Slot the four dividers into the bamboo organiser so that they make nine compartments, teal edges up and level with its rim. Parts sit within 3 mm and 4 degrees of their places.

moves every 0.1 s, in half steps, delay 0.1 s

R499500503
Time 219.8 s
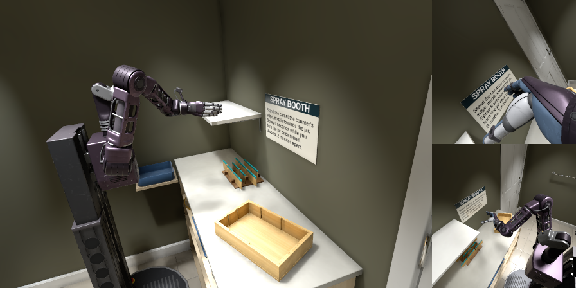C521 R493549507581521555557492418081t513490603i518589604m503590605r489590602l476588586e427510449

hold
Ri501500500r500491501l500498501
Rm501500500r500464495l502480506
Ri502500500m502500500r502447472l505455497
Rr502458456l506449473
Rr502482464l503470461
Rl501491472
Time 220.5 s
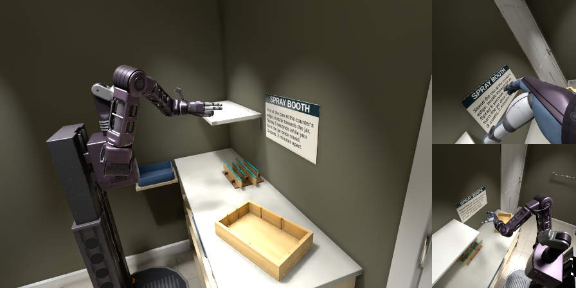C521 R493549507581521555557493418081t513490603i520589604m505590605r491536576l481541582e427510449

Rl500500487
Rr500500496l501500495
R498496501
R498488501r500500498e500490500
R499478503e500476500
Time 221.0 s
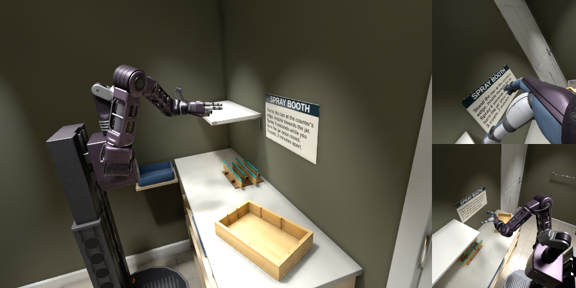C521 R493549507581521555557493418081t513489603i520589604m505590605r491533556l482533551e427510449

R499468503e501466502
R499458503e500460500
R499448503e499456496
R499444503e496454495
R498452501e497456499
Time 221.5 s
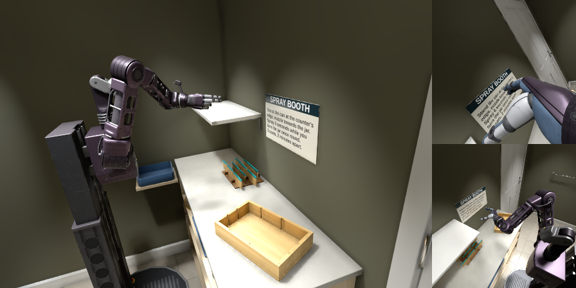C521 R493539507581521555557493418081t513489603i520589604m505590605r492533556l482533550e427501448

R498456501e500456500
R499458503e501456502
R499456503e500456500
R499454503e500456500
R497456503e500456500
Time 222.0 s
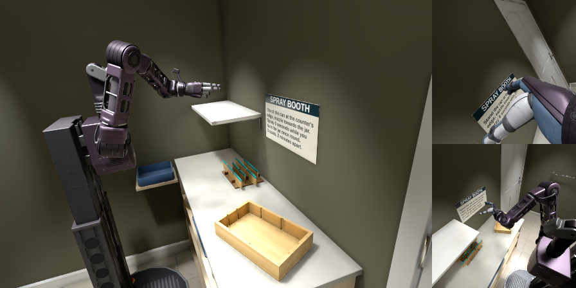C521 R493527507581521555557493418081t513489603i520589604m505590605r492533556l482533550e427490448

R497458503e500456500
R499456503e500456500
R499458503e501456502
R499456503e500456500
R499456503e500456500
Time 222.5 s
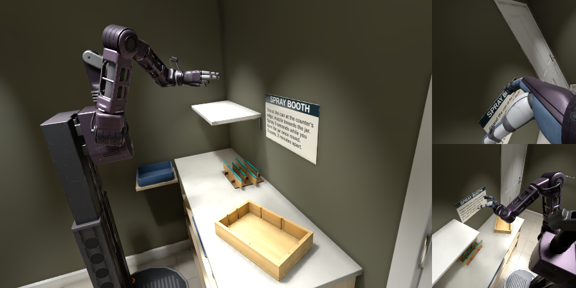C521 R493516507581521555557493418081t513489603i520589604m505590605r492533556l482533550e427478448

R499456503e500456500
R498458501e500456500
R498456501e500456500
R499456503e500456500
R499456503e500456500
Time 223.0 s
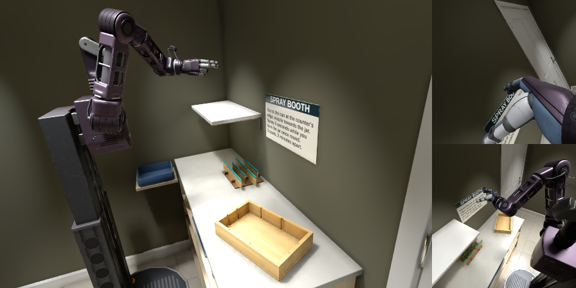C521 R493505507581521555557493418081t513489603i520589604m505590605r492533556l482533550e427467448

R499464503e503458503
R499472503e504462505
R499484503e504476505
hold
hold
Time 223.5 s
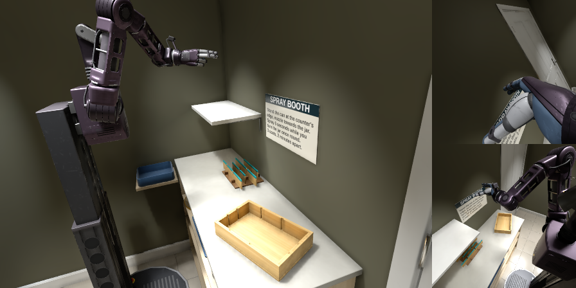C521 R493496507581521555557493418081t513489603i520589604m505590605r492533556l482533550e427457449

hold
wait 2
R497500503
R499506504501500504500
R502514506500500508500
R502522508500498513500e523510493
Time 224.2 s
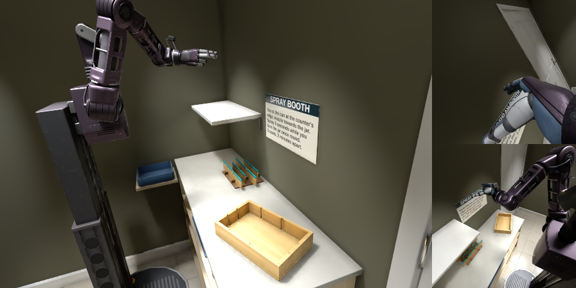C521 R493497507581522555557493418081t513489603i520589604m505590605r492533556l482533550e428457449

R503530510501498518500e532514490
R505538511501498525500e539516490
R506546513503498529500e543520491
R503552516504496532500e549526489
R501558516505496536500e554532485
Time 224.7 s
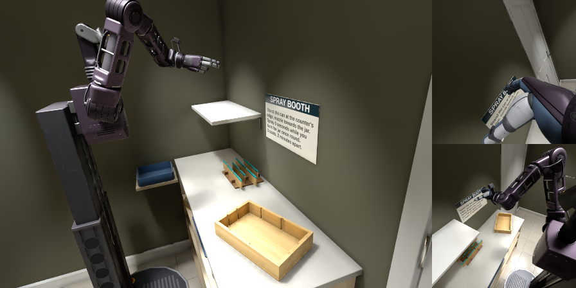C521 R494506509575535556559505419081t513489603i520589604m505590605r492533556l482533550e436461447

R499564517505494542500e559538482
R496568516506494546500e562544479
R494570514507492550500e566552476
R490572516510492553500e567560473
R488572514513490557500e568570469
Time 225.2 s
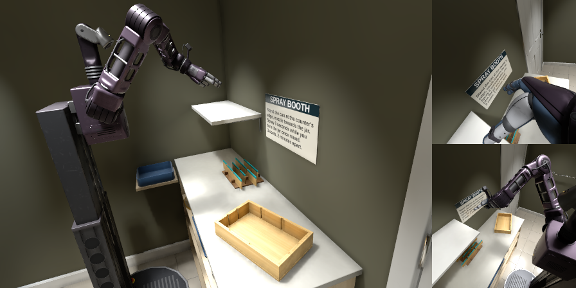C521 R493524513554557562555531423081t513489603i520589604m505590605r492533556l482533550e451471443

R485568513516490560500e565578465
R484564509519490563500e559586461
R483558505522492564500e554594456
R487554500526492565500e548600452
R492546494532494563500e538604446
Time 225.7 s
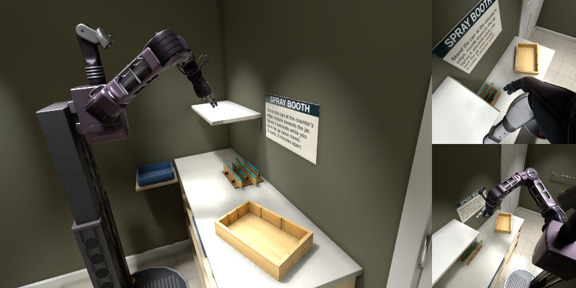C521 R489541516514565574534568434081t513489603i520589604m505590605r492533556l482533550e467492434

R498540486537496560500e526606442
R504534480541500559500e515610439
R508526479544502555500e502604439
R509522487549504550500e494600447
R503516501553508542500
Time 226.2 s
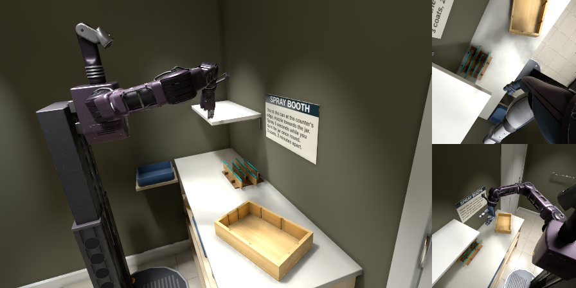C521 R488550513484536592491592463081t513489603i520589604m505590605r492533556l482533550e473518420

R493508523554510538500
R480498544555512537500e492602494
R472490557557514537500e487618506
R470482559560518540500e481616514
R475472554561522542500e474610516
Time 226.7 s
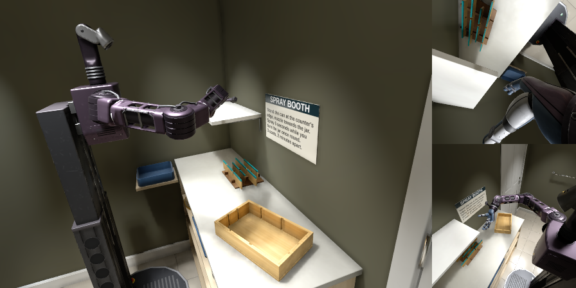C521 R487550519489483598456589511081t513489603i520589604m505590605r492533556l482533550e471544415

R486470538558528547500e465610517
R504474513555534550500e452610513
R522482491552540553500e440608508
R537496470549544556500e428604505
R549512449545548559500e417600503
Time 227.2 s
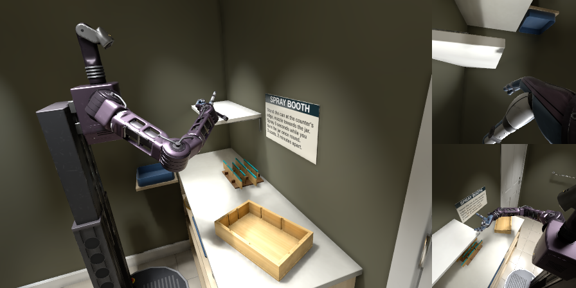C521 R488542525531442575437547562081t513489603i520589604m505590605r492533556l482533550e461571419

R557532428540552561500e406592500
R560554408534556563500
R554574391530558562500
R548592372526562563500
R540608352524564564500
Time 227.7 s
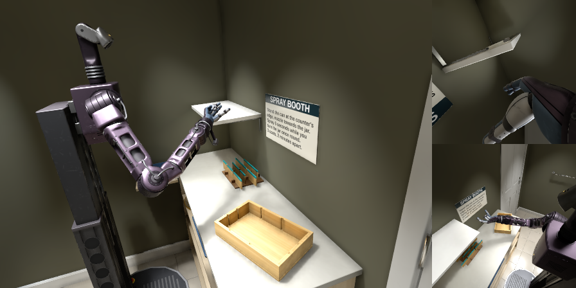C521 R505554503585457528465493593081t513489603i520589604m505590605r492533556l482533550e438592417

R530620325523568566500e376540492
R518630302524572570500e379530493
R502624294523568568500e393516493
R486614297526564563500e410506494
R471600310526560557500e426502498
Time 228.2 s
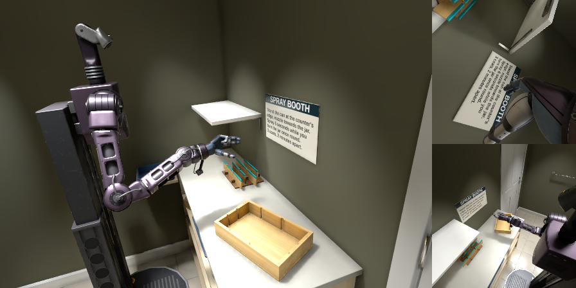C521 R512586455594514469533473590081t513489603i520589604m505590605r492533556l482533550e409600413

R457586327528554550500e439500498
R444574346528548544500e446496500
R434562361527544540500e449494499
R426554374528540535500e454494500
R422544390526536532500e458492498
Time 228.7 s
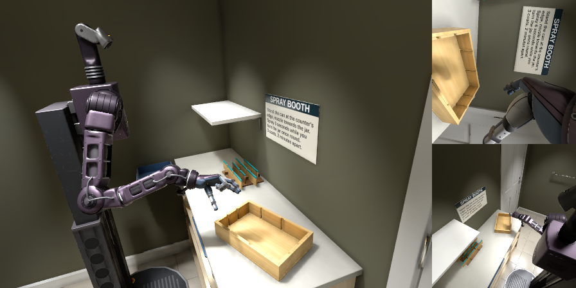C521 R499610409557560443579481559081t513489603i520589604m505590605r492533556l482533550e392599410

R421536405525534528500e460492500
R421526420522530525500e465490500
R424520431519526519500e466490500
R429514440518522517500e470490499
R437510450517520514500e474490498
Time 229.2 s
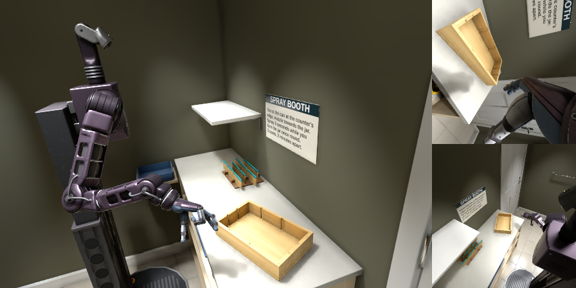C521 R478620385525581447594492532081t513489603i520589604m505590605r492533556l482533550e381596410

R444504461514516512500e476490497
R453502469511514509500e480492498
R461500476509510508500e485494498
R469500482506508506500e489494499
R477498488506506505500
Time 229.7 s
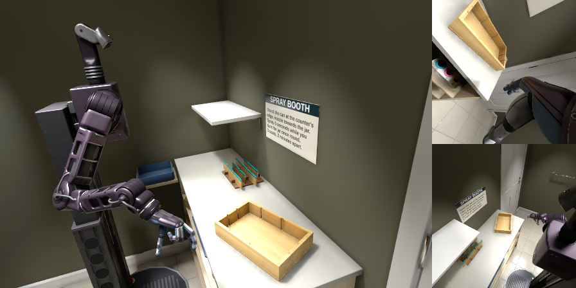C521 R463621374510589456598498518081t513489603i520589604m505590605r492533556l482533550e375594409

R487498493
hold
R501500502
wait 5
R502498506
hold
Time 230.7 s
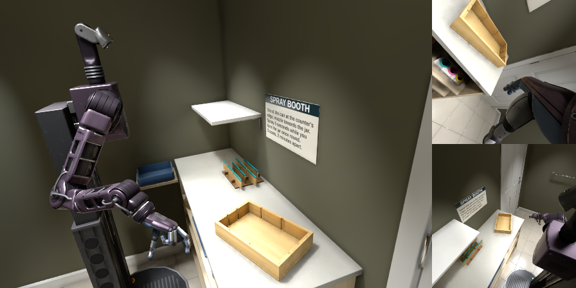C521 R459621372507590458599500516081t513489603i520589604m505590605r492533556l482533550e373592409

hold
hold
B500500501
B499500506
B498500514
B497499523
